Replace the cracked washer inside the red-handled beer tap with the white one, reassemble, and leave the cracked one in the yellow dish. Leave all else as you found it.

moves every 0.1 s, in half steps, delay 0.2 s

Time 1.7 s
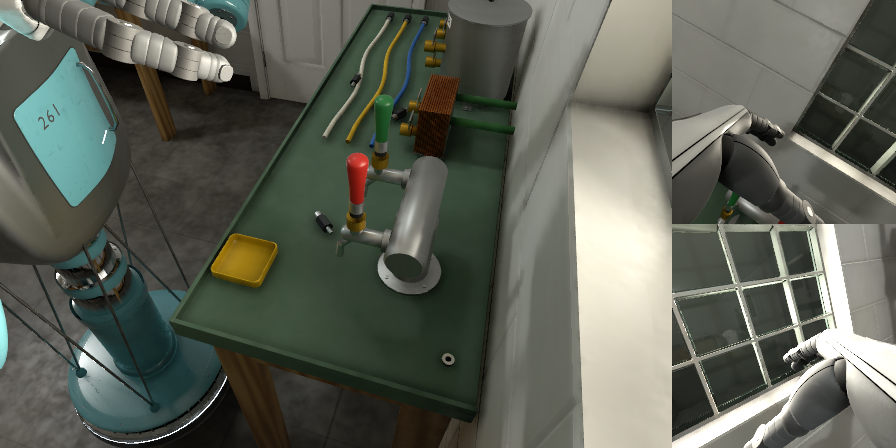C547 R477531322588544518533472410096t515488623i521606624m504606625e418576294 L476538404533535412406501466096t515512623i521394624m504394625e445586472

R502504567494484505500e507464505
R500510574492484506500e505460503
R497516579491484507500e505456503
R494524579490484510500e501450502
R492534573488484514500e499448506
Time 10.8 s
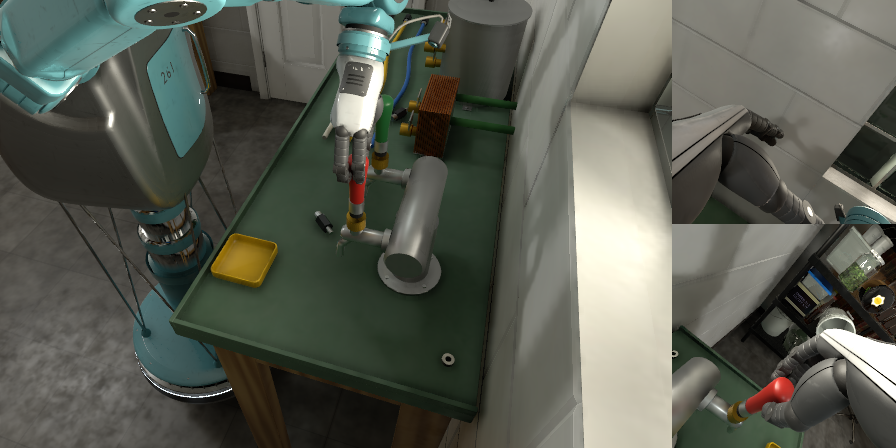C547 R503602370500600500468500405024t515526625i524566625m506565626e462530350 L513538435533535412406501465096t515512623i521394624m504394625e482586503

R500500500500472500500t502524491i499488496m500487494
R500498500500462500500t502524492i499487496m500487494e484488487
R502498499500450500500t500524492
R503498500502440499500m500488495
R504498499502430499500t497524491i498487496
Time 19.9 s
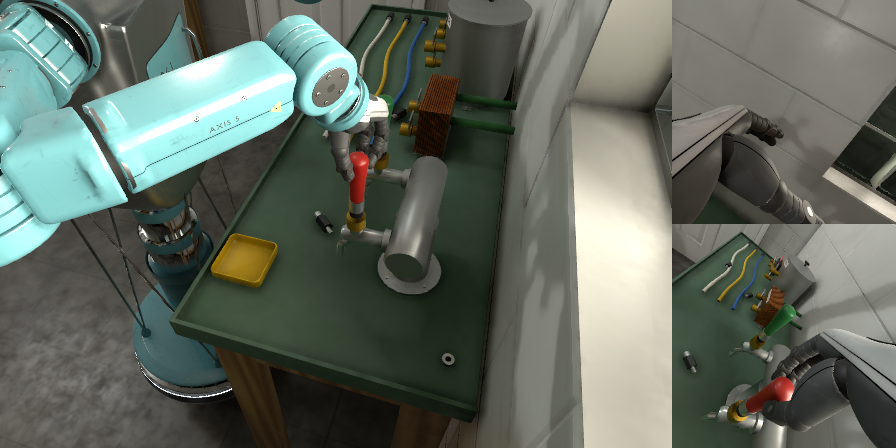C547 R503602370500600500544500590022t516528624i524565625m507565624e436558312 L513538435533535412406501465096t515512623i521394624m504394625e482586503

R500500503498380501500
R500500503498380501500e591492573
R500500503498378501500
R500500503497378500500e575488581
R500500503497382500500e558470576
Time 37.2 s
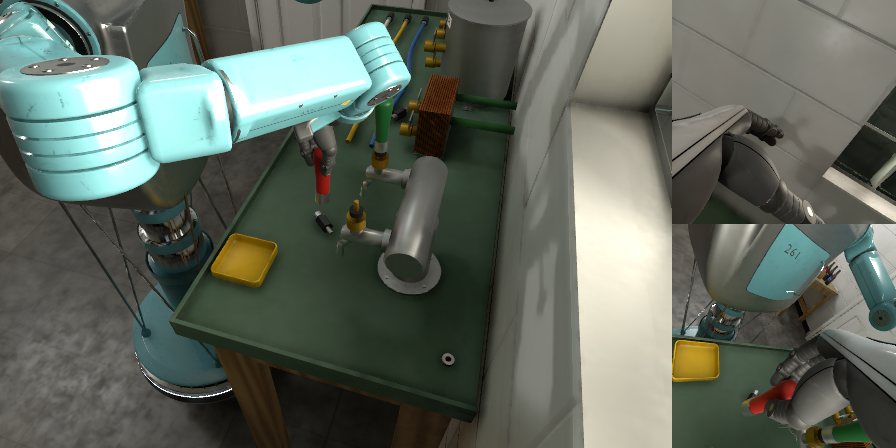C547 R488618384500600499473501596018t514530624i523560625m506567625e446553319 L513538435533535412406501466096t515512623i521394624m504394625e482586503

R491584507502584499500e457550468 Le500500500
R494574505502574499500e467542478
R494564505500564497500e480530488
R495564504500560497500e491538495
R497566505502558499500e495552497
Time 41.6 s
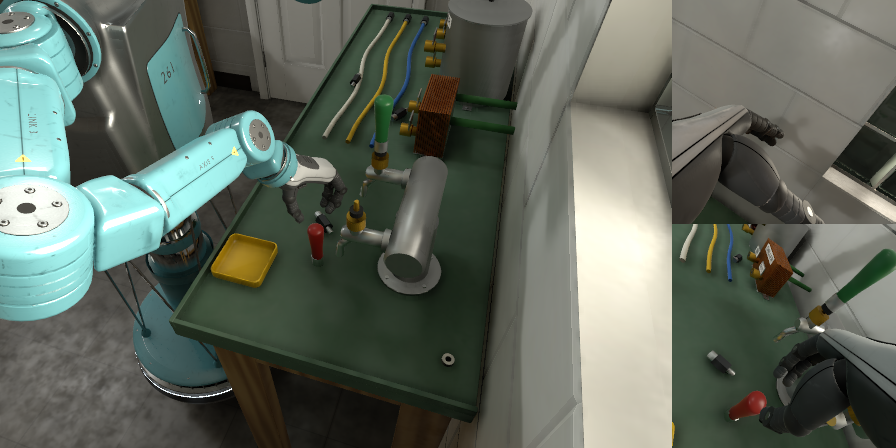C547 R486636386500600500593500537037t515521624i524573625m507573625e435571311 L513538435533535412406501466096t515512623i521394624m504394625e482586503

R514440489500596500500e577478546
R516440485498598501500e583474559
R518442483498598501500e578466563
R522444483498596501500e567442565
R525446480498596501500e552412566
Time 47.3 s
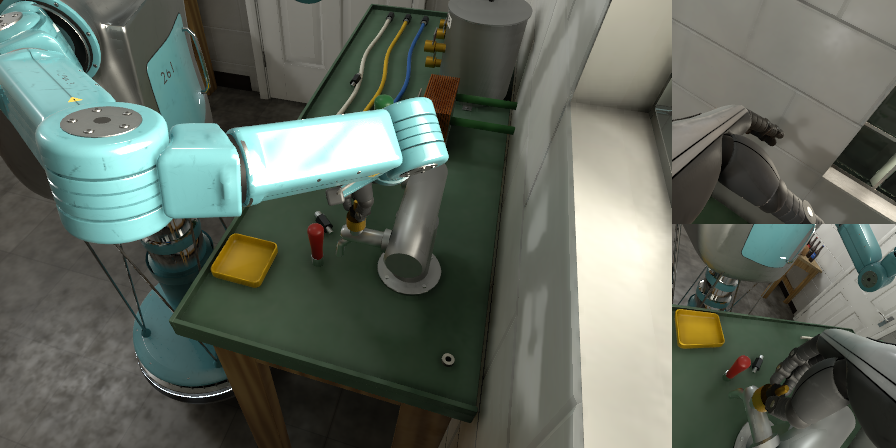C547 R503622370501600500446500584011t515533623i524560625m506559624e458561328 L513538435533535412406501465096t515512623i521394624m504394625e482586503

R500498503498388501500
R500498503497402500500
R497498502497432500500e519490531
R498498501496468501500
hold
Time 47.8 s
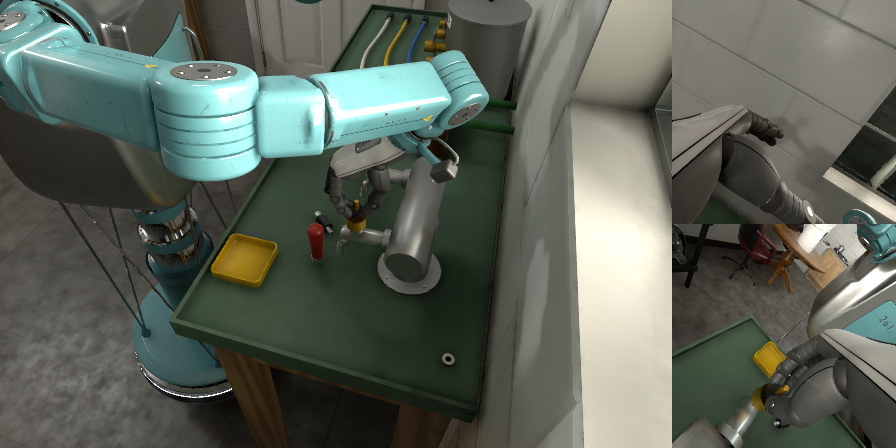C547 R504622370501600501400501501011t515534623i524560625m506559624e469561342 L513538435533535412406501465096t515512623i521394624m504394625e482586503

hold
R498498501498502501500t499509497i499495498m500496498
R498498501498504501500t500503500i500498500m500499500
R498498501500514500500t500499500i500501500m500501500
R498500501500530500500t500499500i500501500m500501500
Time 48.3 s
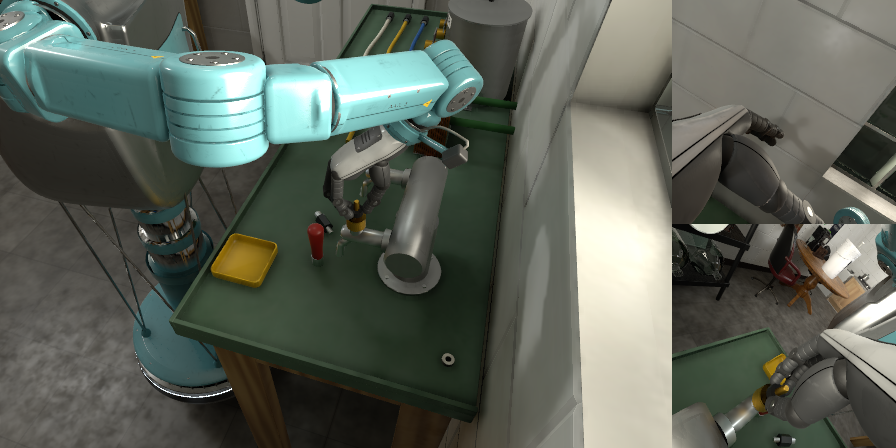C547 R504622370500600500400500495011t515533623i524560625m506560624e469560342 L513538435533535412406501465096t515512623i521394624m504394625e482586503

R498500501500564500500t500499500i500502500m500502500
R500500500500598500500t500499500i500502500m500502500e470506452
R499500498500616500500m500502500
R498500497500620500500t500500499e437500425
R499500498500620500500
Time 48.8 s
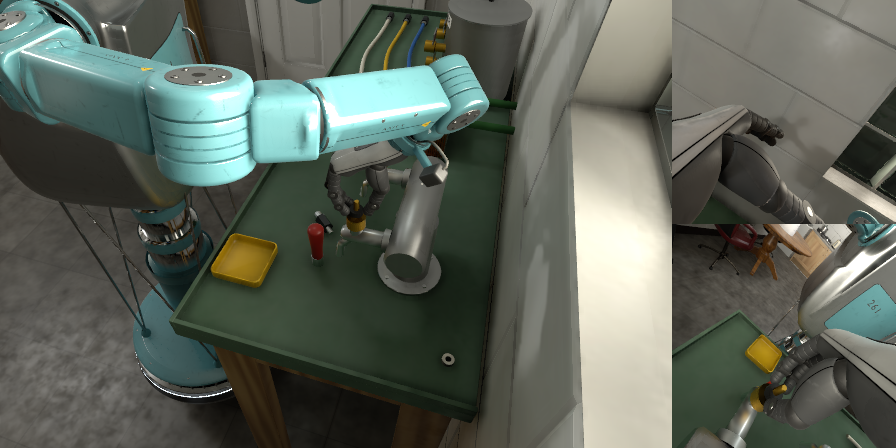C547 R504622371500600500413500549017t515530624i524563625m506562625e463562333 L513538435533535412406501465096t515512623i521394624m504394625e482586503

R499500498500618500500e417490428
R499500498502618499500
R499500498502618499500
R500498500502604499500t500500501i500501500m500502500
R498498501502590499500t500499501e444486475 Le500500500
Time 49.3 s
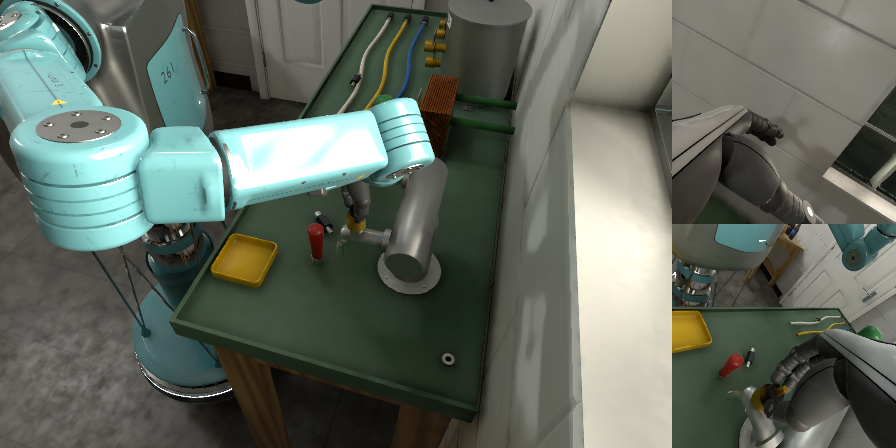C547 R503622370500600499516501599018t515530623i524564625m506563625e441560314 L513538435533535412406501466096t515512623i521394624m504394625e482586503

R498500501500582500500
R498500501500576500500t500499500
R498500501503574500500t500499500i500501500m501501500e480506491
R498500501503574500500e491522492
R500502500500580500500e506528498 Le499500498
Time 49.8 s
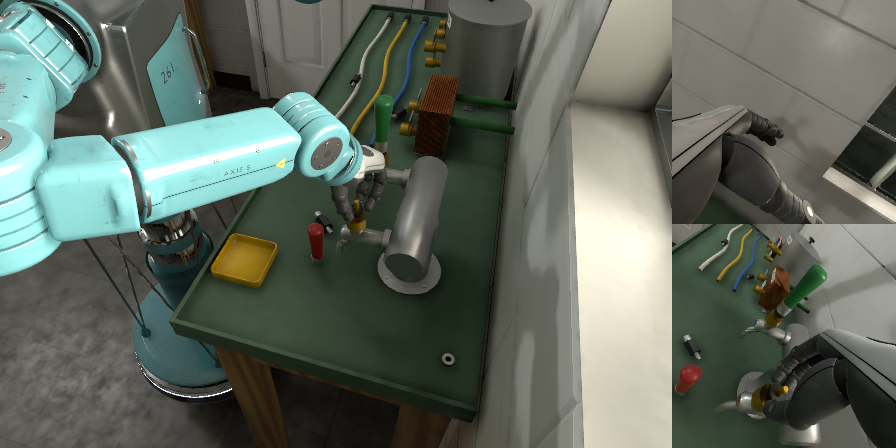C547 R503622370500600499580501561021t515529624i524565625m506565625e431558310 L513538435533535412406501466096t515512623i521394624m504394625e482586503

R504500499499586498500
R503498500499594498500
R503498500500606500500
R503500500502616499500
R503500500499620498500e599484567
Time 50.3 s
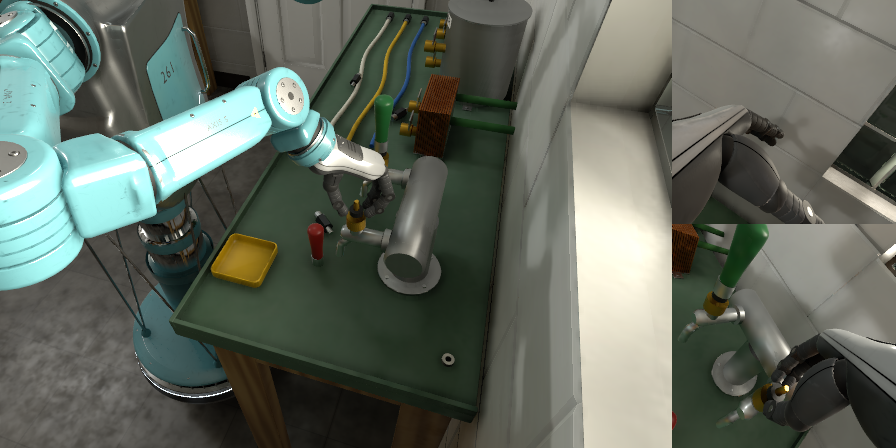C547 R503622370499600500600501492022t515529624i524566625m507565625e440561314 L513538435533535412406501465096t515512623i521394624m504394625e482586503

R500500500498620501500
R500500500498620501500e584480584
R498502501498620501500e570456588 Le500500503
R500498500498620501500e554448584 Le500498503
R500496500498610501500e537456573
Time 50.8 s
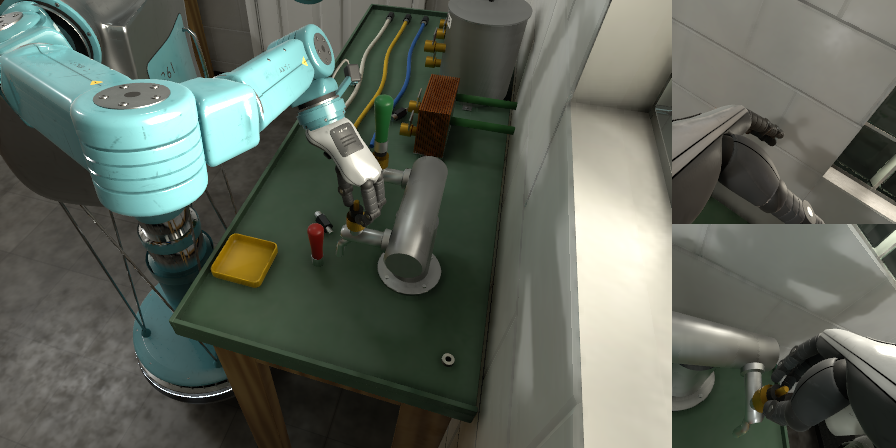C547 R503622370500600501538501408022t515529624i524566625m507565625e463555334 L513538435533535412406501465096t515512623i521394624m504394625e482586503

R500498500500580500500
R500500500500546500500e510490523
R500500500500520500500
hold
R500502500
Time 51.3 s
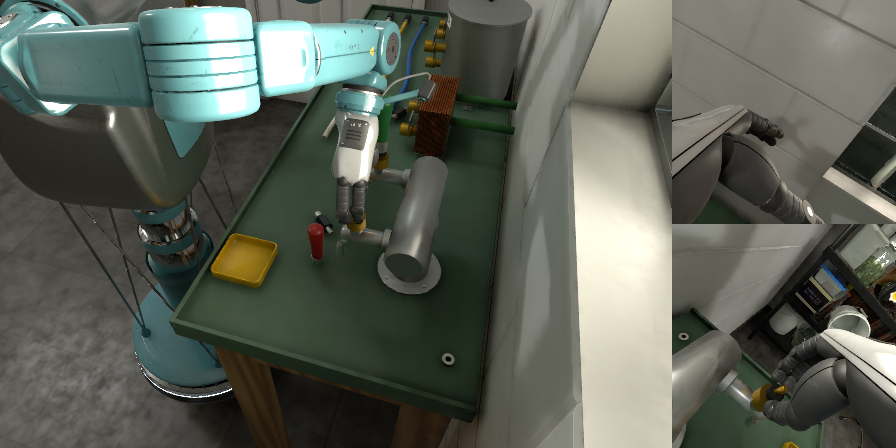C547 R503622370500600500465500406022t515529624i524566625m507565625e468549345 L513538435533535412406501465096t515512623i521394624m504394625e482586503

hold
hold
R500500500500498500500i499499500
Rt500504500i499495500m500496500
R500500500500496500500
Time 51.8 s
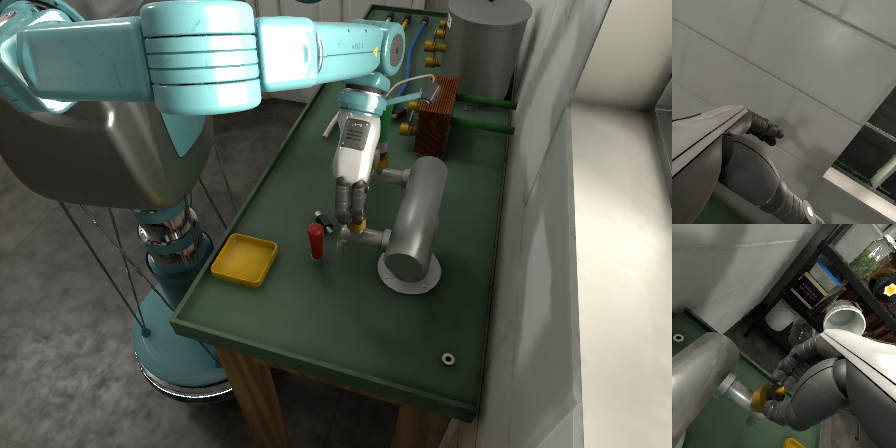C547 R503622370500600500466500406022t515529624i524565625m507565625e468549345 L513538435533535412406501465096t515512623i521394624m504394625e482586503

R500500500500494500500t500504500i500495500
R500500500500486500500t500499500i500496500m500496500
R500500500500470500500t500501500i500499500m500501500
R500500500500436500500t501507498i499497499m500498499e483482482
R500500500500402500500t501514496i499494498m499496498
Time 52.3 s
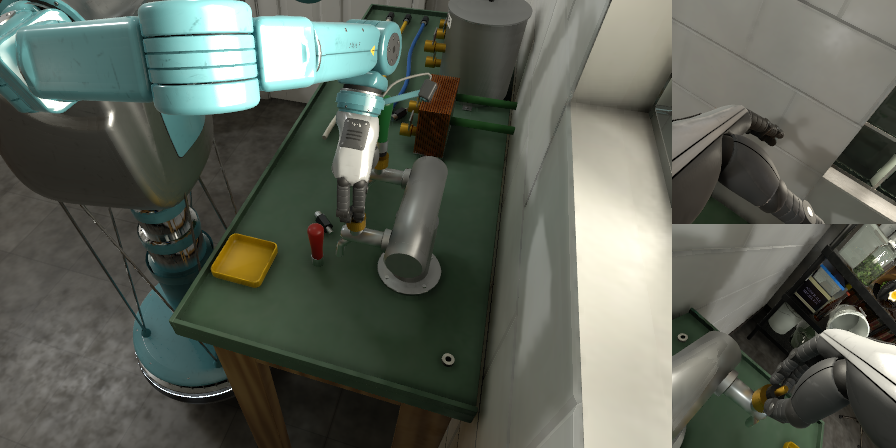C547 R503622370500600500474500403016t515530624i524561626m507561625e467549343 L513538435533535412406501465096t515512623i521394624m504394625e482586503

R500500500500384500500t501517494i499492497m499493497
R499500498500382500500t501515495
R499498498500382500500t500515495i499492497
R500498500500382500500m500494498e414536408
R502498499502382499500
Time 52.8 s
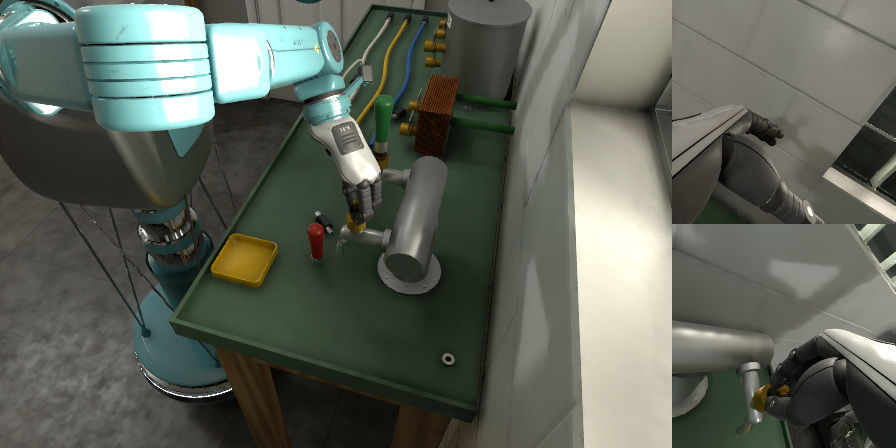C547 R503622371500600500563500423011t516533624i524560625m506560624e454547328 L513538435533535412406501466096t515512623i521394624m504394625e482586503

R500498497502384499500
R502498499500396500500
R502498499500408500500
R502500499500416500500
R502500499500422500500
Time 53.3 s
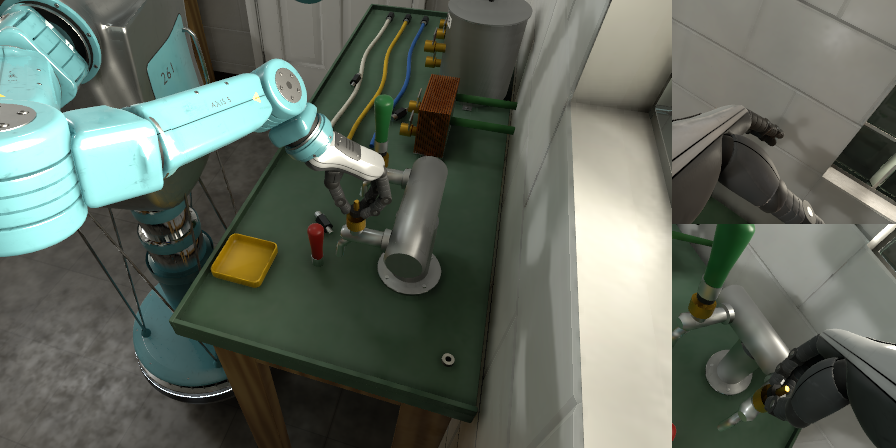C547 R503622371499600499597501523011t516533624i524559625m506560624e433556311 L513538435533535412406501466096t515512623i521394624m504394625e482586503

R502498499500426500500
R502498499500428500500e507522499 Le499500498
R503498500500424500500
R503498500500420500500e533532512
R503498500500414500500
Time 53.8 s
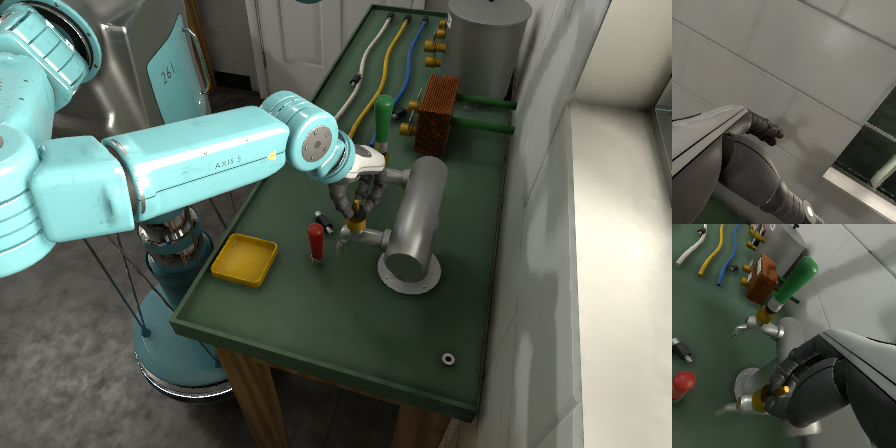C547 R503622370500600499566501575011t516533624i524559625m506560624e433560310 L513538435533535412406501465096t515512623i521394624m504394625e482586503

R503500500501402502500
R501498502500388500500
R501498502500380500500
R501500502498378501500t498514495
R500500503498380501500e586494580
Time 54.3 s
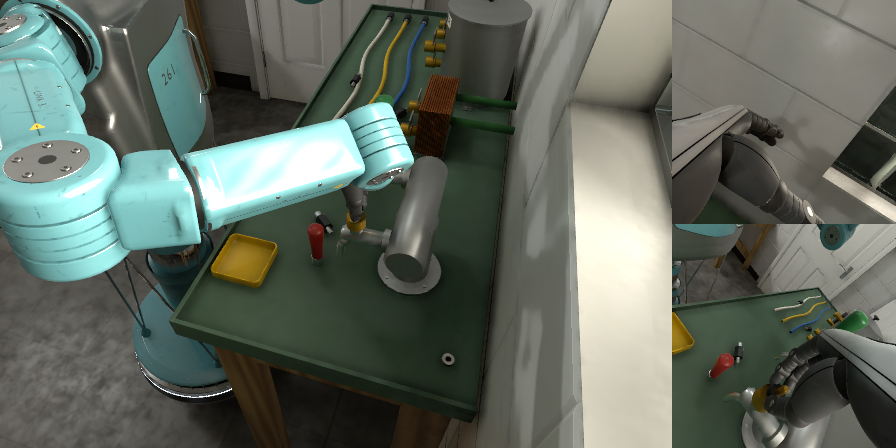C547 R503622370501600500482500598011t516534624i524559625m506560624e450566320 L513538435533535412406501465096t515512623i521394624m504394625e483586503

R500498503498380501500
R500498503497378500500e564488577
R500498503496384501500
R500498503497414502500e529482546
R500498503497446502500
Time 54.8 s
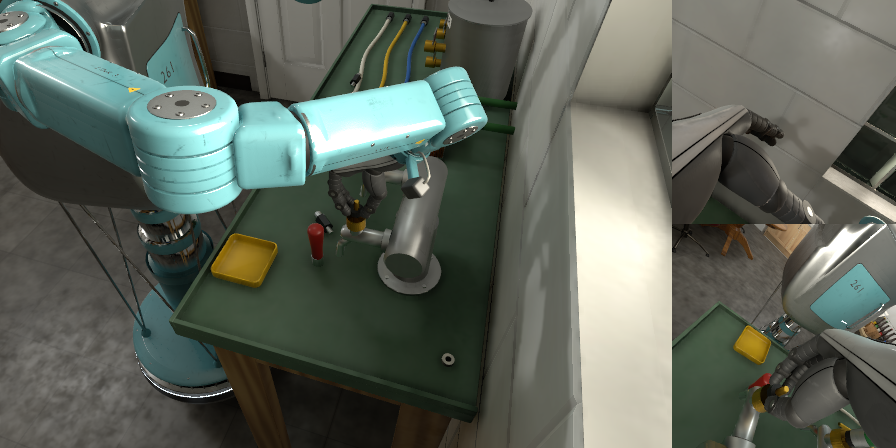C547 R504622370501600501402501518011t516533624i524559625m506560624e467564338 L513538435533535412406501465096t515512623i521394624m504394625e482586503

R498498501497472500500e506484513
hold
hold
hold
R498498501498502501500t499507498i499496499m500497499
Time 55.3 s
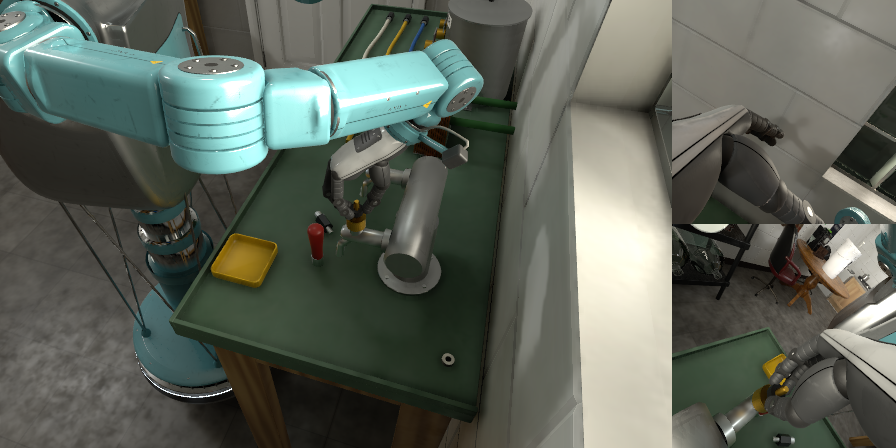C547 R504622370500600501400500493011t516533624i524559625m506560624e469561342 L513538435533535412406501465096t515512623i521394624m504394625e482586503

R498498501498506501500t501500500i500500501m500499500
R498498501498514501500t500499500i500501500m500501500
R498500501500528500500t500499500i500502500m500502500
R498500501500564500500t499499499i500502499m500503499
R500500500500600500500t500499500i500502500m500503500e467502452
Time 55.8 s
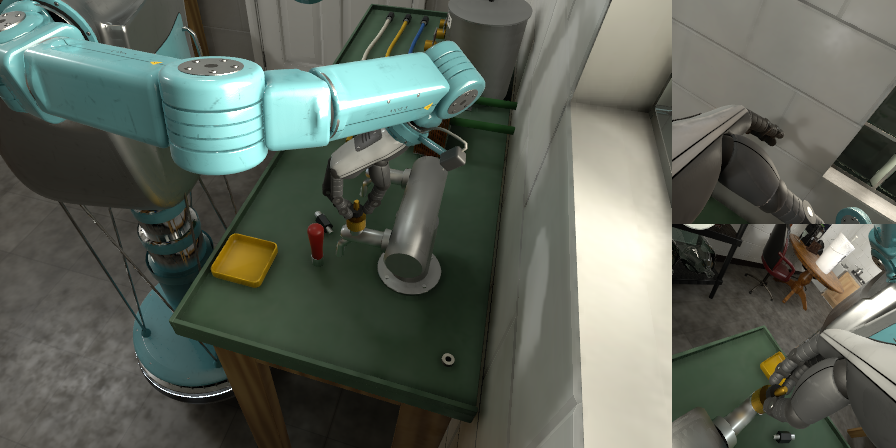C547 R503622370500600500400500505015t516531624i525561625m506561625e468562341 L513538435533535412406501465096t515512623i521394624m504394625e482586503

R499500498500616500500m500502500
R499500498500618500500i500501500
R499500498500620500500i500502500m500501500e427496425
R500500500500620500500t500499500
R500500500502618499500
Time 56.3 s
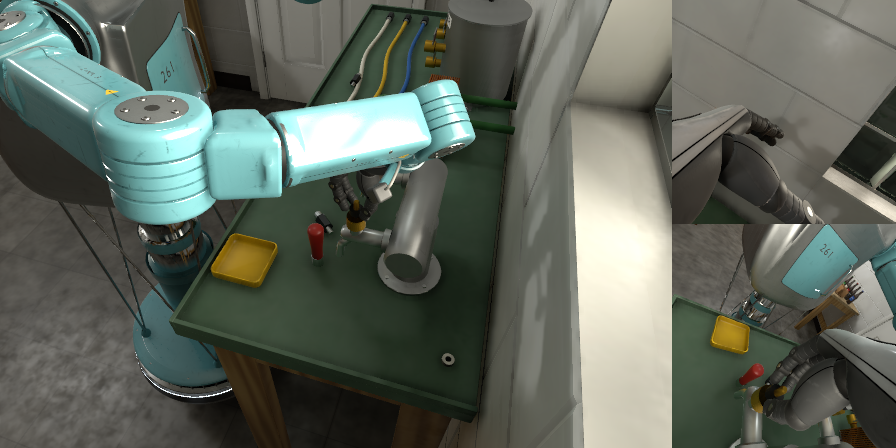C547 R503622370500600499452501588019t516529624i525563625m506564625e455562324 L513538435533535412406501466096t515512623i521394624m504394625e482586503

R499500498502616499500e411492443
R499500498502602499500i499501500
R498498501502588499500m500501501
R498500501500580500500
R498500501501578502500
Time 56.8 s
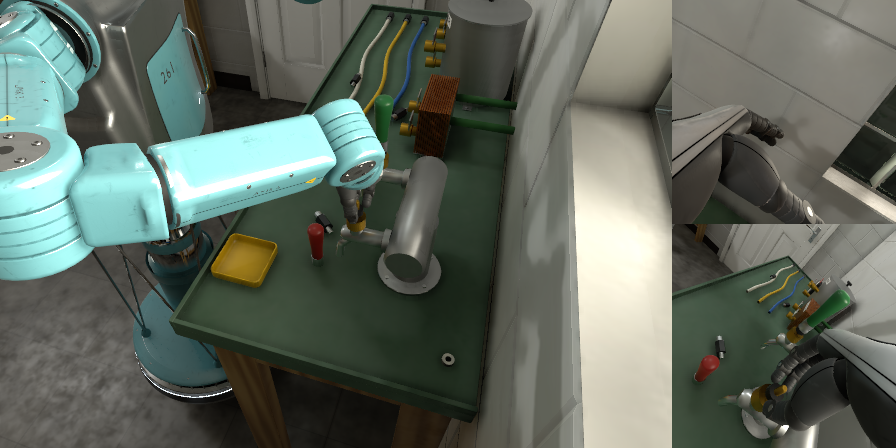C547 R503622370500600499547501588021t516529624i524565625m506565625e435560311 L513538435533535412406501466096t515512623i521394624m504394625e482586503

R498500501503576500500
R498500501500574500500t499499500e491512495 Le500502500
R500500500500580500500
R503500498500588500500
R503498500500594497500
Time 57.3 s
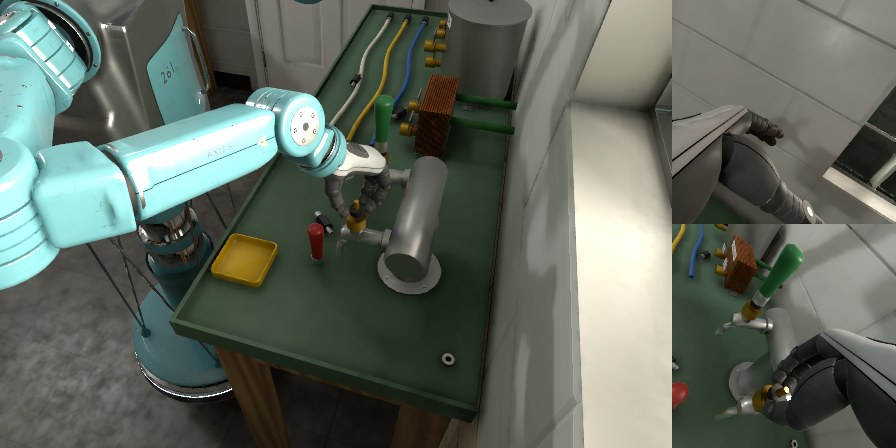C547 R503622370499600500596501528022t515528624i524565625m506566625e431561310 L513538435533535412406501466096t515512623i521394624m504394625e482586503

R503500500499606498500
R503500500500616500500
R503500500500620500500
R501500502500620500500e596494579
R500500500498620501500e584480584
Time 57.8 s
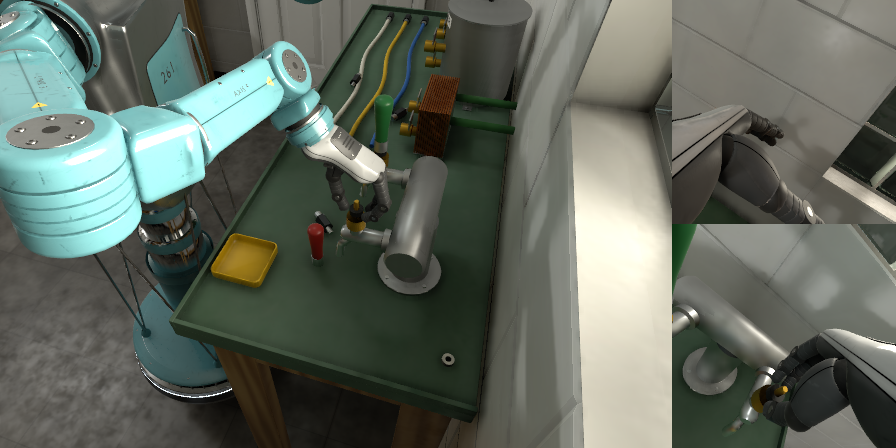C547 R503622370500600501581501441022t515528624i524565625m506566625e450560321 L513538435533535412406501465096t515512623i521394624m504394625e482586503

R498502501498620501500e570454588 Le498500501
R498500501498620501500e554442587 Le502500499
R500498500498610501500e539458571 Le502500496
R502496499500580500500
R500498500500546500500e511492524
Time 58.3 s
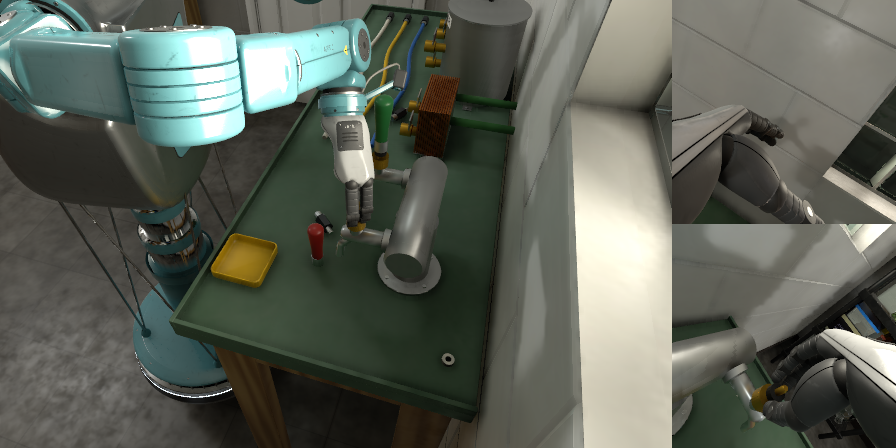C547 R503622370500600500486500401022t515528624i524565625m506566625e467550342 L513538435533535412406501465096t515512623i521394624m504394625e482586503

R500500500500520500500
R501500502
hold
hold
R500500500500498500500t500503500i500497500m500496500
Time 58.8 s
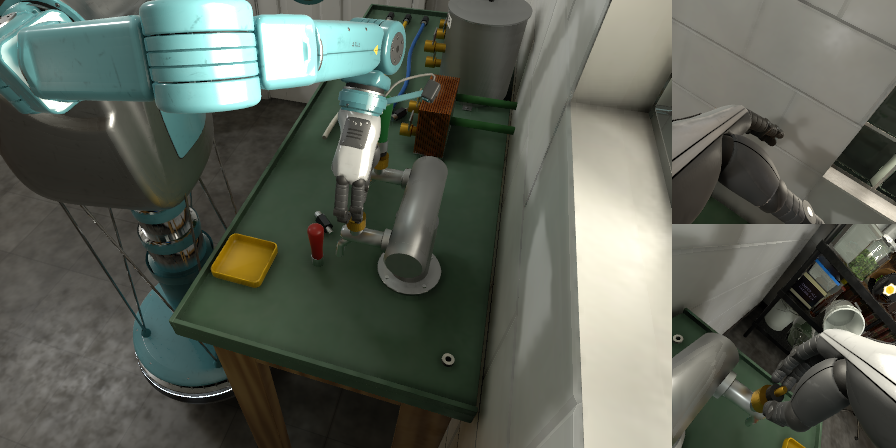C547 R503622370500600500465500406022t515528624i524565625m506566625e468549345 L513538435533535412406501465096t515512623i521394624m504394625e482586503

Rt500504500i500496500m500495500
R500500500500496500500i500496500m500495500
R499500498500494500500t500503500i500495500m500495499
R500500500500486500500t500501500i500499500m500498499
R500500500500470500500t501508498i499497499m500496498
R502500499500434500500t501515495i499495497m500494497e481486477
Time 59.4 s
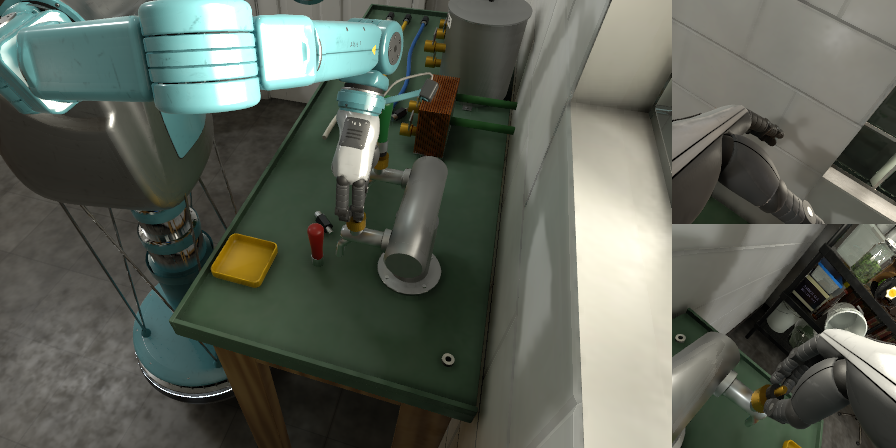C547 R503622370500600500469500405015t515530624i524561626m506561626e468549344 L513538435533535412406501466096t515512623i521394624m504394625e482586503

R502500499500402500500t501516495i499493497m500493497
R502500499500386500500t501516495i499492498m500493497e456480448
R502500499500382500500i499492498
R502498499502382499500e427520415
R501500502502382499500m500494498e413544403
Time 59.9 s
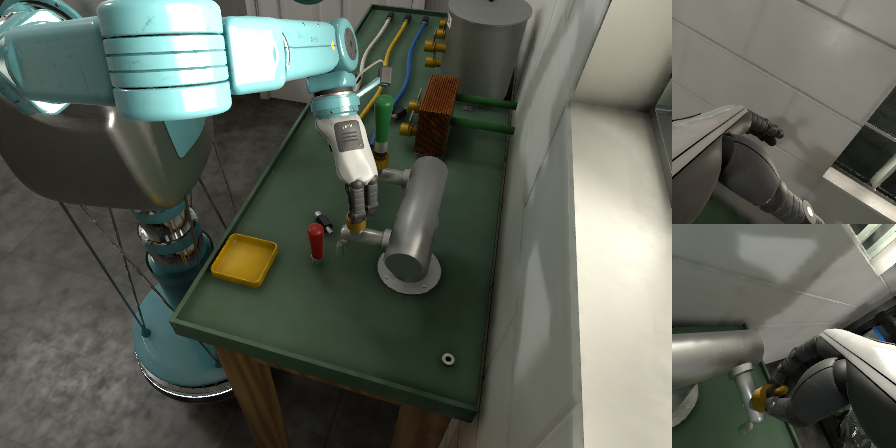C547 R503622370499600500545500410012t515532624i524561625m506559625e458545333 L513538435533535412406501466096t515512623i521394624m504394625e482586503

R500500500500380500500
R500498500500382500500
R501500502500396500500
R501500502502408499500
R500500500500414500500
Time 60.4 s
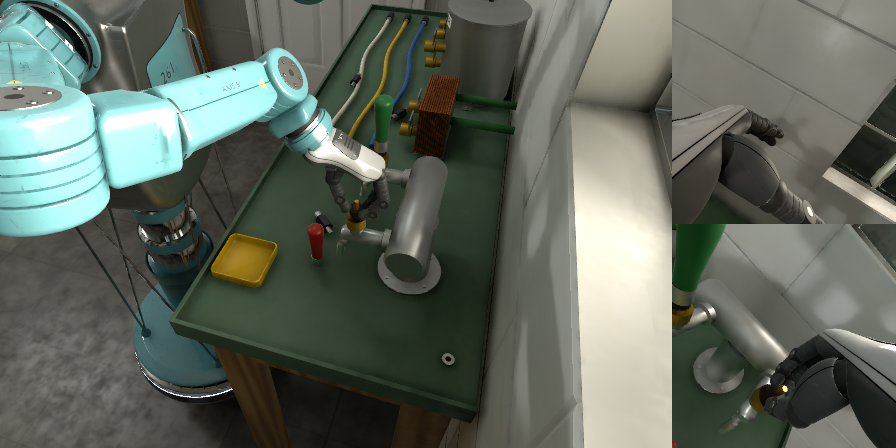C547 R503622370499600500600501498012t515533624i524561625m506559625e436555312 L513538435533535412406501466096t515512623i521394624m504394625e482586503

R500500500500420500500
R501500502500426500500
R501500502500428500500e508524501 Le500502500
R501500502500424500500e520540502 Le500502500
R501500502500416500500e530544509
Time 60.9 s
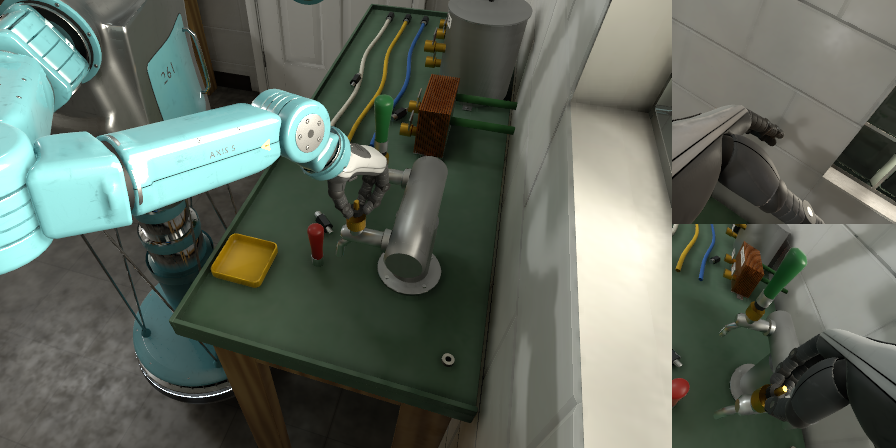C547 R503622370500600499575501566012t515532624i524560625m506559625e432559310 L513538435533535412406501465096t515512623i521394624m504394625e482586503

R498500501500410500500
R498500501500398500500
R498500501500386500500
R498500501500382500500
R498500501500380500500
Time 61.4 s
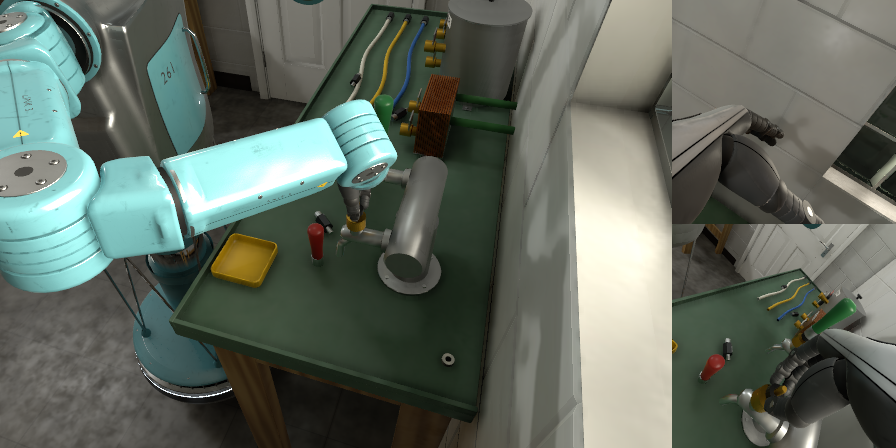C547 R503622370500600500490500599012t516533624i524561625m506559625e446567317 L513538435533535412406501465096t515512623i521394624m504394625e482586503

R498500501500380500500e581490576
R498500501497380500500
R500500500496380498500e557488572
R500500500497388500500e540476560
R500498500497418500500
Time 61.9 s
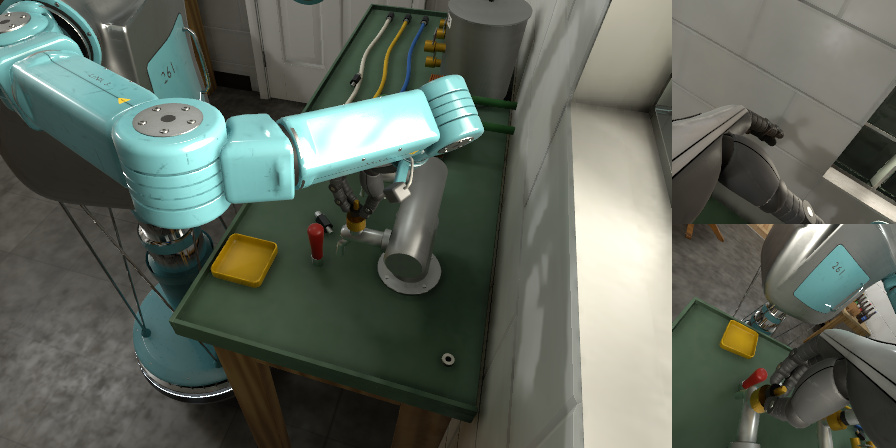C547 R503622370500600501411500546012t516533624i524561625m506559625e465566336 L513538435533535412406501465096t515512623i521394624m504394625e482586503

R499498498497450500500e513478523
R499500498497476500500
hold
Rt499513496i499493498m500496499
Rt499515495m500496498
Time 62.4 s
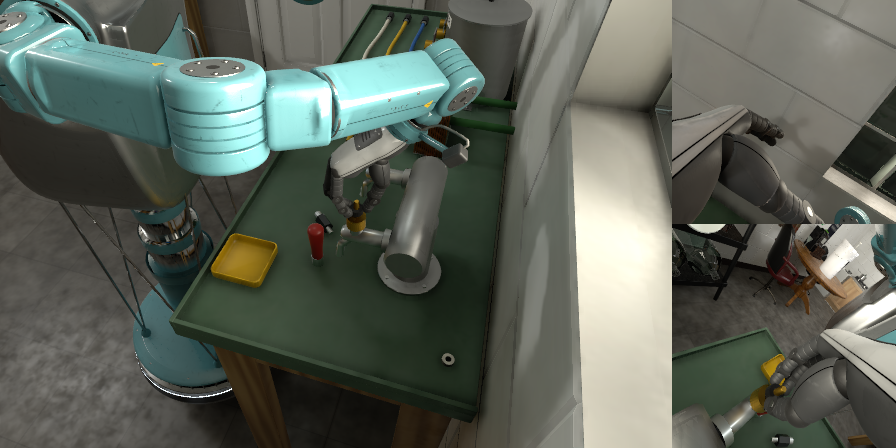C547 R503621371499600500400499493012t516532624i524561625m506559625e469562342 L513538435533535412406501465096t515512623i521394624m504394625e482586503

Rt500511496i499494498m500497498
R499500498499502498500t500503499i499498499m500499499
R499500498500506500500t501499500i500501500m499500500
R500498500500516500500t501499500i500502500m500501500
R500500500500532500500t500499500i500502500m500502500
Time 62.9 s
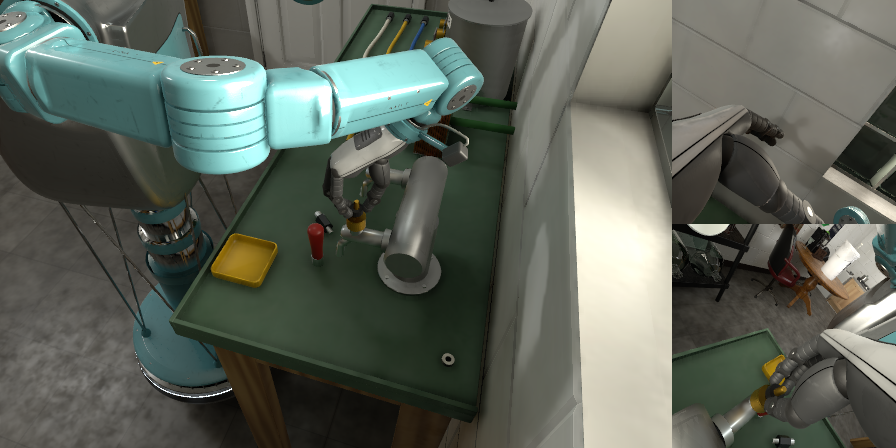C547 R503621370500600500400500495014t516531624i524561625m506560625e469562342 L513538435533535412406501465096t515512623i521394624m504394625e482586503

R500500500502568499500t500498500i500503500m500503500e481502469
R500500497502602499500t500498500
R500500497500616500500e451502435
R500500500500620500500i500501500m500503500
R500500500500620500500
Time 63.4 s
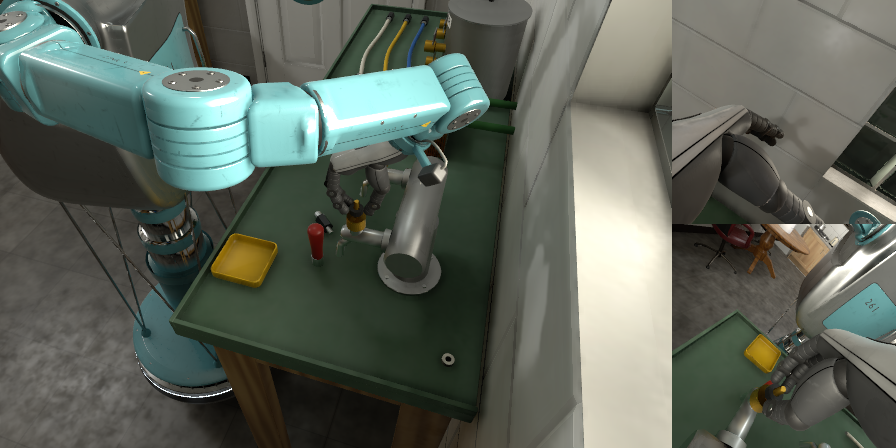C547 R503622370500600500420500560020t516528624i524565625m506563625e462563332 L513538435533535412406501466096t515512623i521394624m504394625e482586503

R500498500502620499500e416498426
R500498500502620499500t499500500
R500500500502616499500e414490446
R500498500502602499500
R498498501502588499500
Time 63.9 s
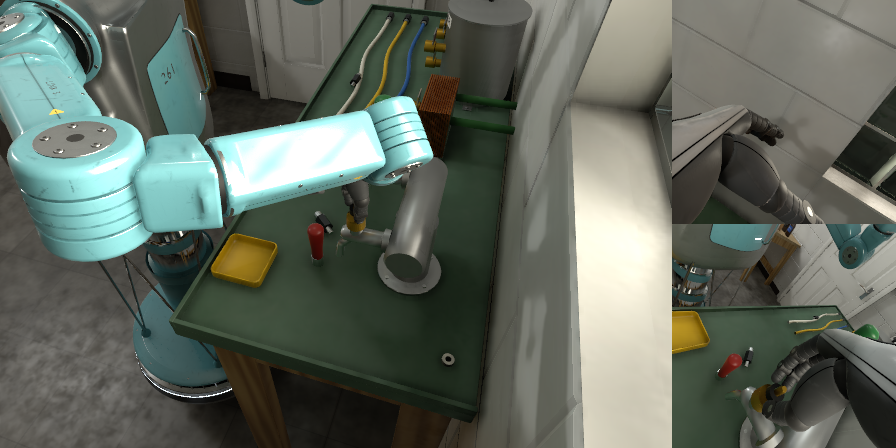C547 R503622370500600499508501600022t515528624i524565625m506565625e441562314 L513538435533535412406501466096t515512623i521394624m504394625e482586503

R498500501502582499500
R498500501502578499500
R498500501502576499500
R501500502500576500500e495512497 Le500498500
R503500500500582500500
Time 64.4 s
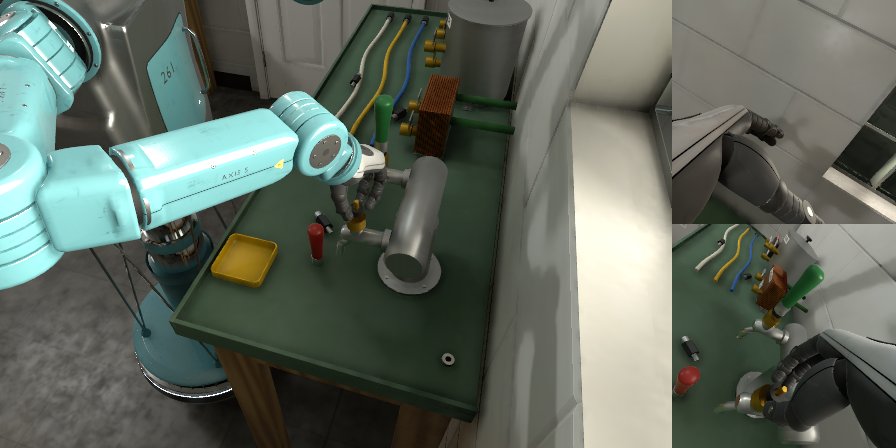C547 R503622370500600499581500559022t515528624i524565625m506565625e430560309 L513538435533535412406501466096t515512623i521394624m504394625e482586503

R502500499500588500500
R503498500502596499500
R503498500502608499500
R503500500500618500500
R501500502500620500500e603486574
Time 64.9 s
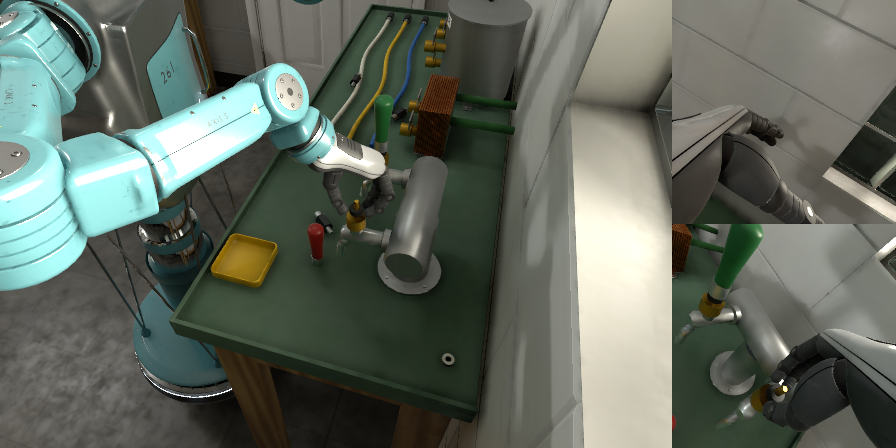C547 R503622370499600500599501488022t515528624i524565625m506565625e440561314 L513538435533535412406501465096t515512623i521394624m504394625e482586503

R500500500498620501500
R500500500498620501500e582472583
R498502501498620501500e569444590
R500498500498620501500e551438587 Le498498501
R500496500498604501500e536464568
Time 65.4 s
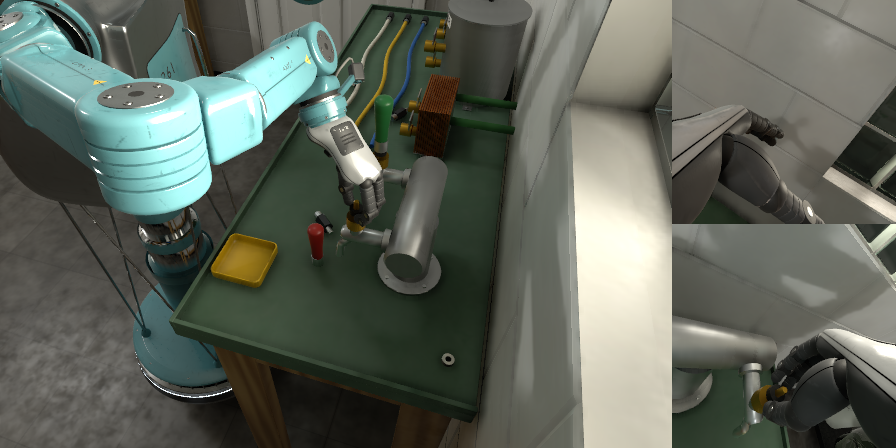C547 R503622370500600501534501406022t515528624i524565625m506565625e463554335 L513538435533535412406501465096t515512623i521394624m504394625e482586503

R500500500500572500500e521482542
R500500500500540500500
R500500500500516500500e503492510
R500500500500504500500
hold
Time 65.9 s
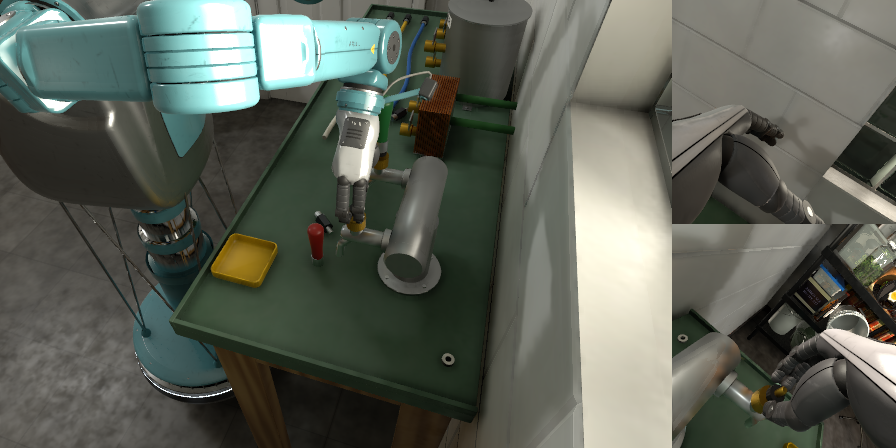C547 R503621370500600500466500406022t515528624i524565625m506565625e468548345 L513538435533535412406501465096t515512623i521394624m504394625e482586503

hold
Rt500504500i500495500m500495500
R500500500500498500500
R500500500500496500500t500504500i500495500m500495500
R500500500500494500500t500499500m500498500
